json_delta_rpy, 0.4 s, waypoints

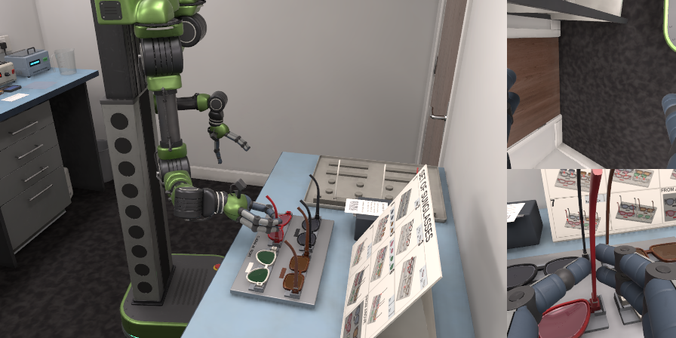R 437 -592 987, 91 -36 -19, -36 -93 4, 2, tips 0 -9 143, 12 10 147, -12 11 147. L 234 192 821, 51 -16 -84, -82 20 -53, 126, tips 0 75 145, 12 -74 147, -12 -74 147. Base. Camera 461 -1624 1652, -7 89 -44, 100 7 -2

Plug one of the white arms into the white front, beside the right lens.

{"right": {"position": {"x": -33.8, "y": 17.9, "z": 9.8}, "rotation": {"roll": 0.0, "pitch": -0.7, "yaw": 0.0}, "grip": 0.11, "thumb": {"thumb_x": 0.0, "thumb_y": -7.0, "thumb_z": 2.0}, "index": {"index_x": 0.0, "index_y": 4.3, "index_z": -0.5}, "middle": {"middle_x": 0.0, "middle_y": 4.3, "middle_z": -0.5}}, "left": {"position": {"x": 0.0, "y": 0.0, "z": -0.1}}, "base": {"forward": 0.1, "left": 0.0, "turn_left": 0.0}}
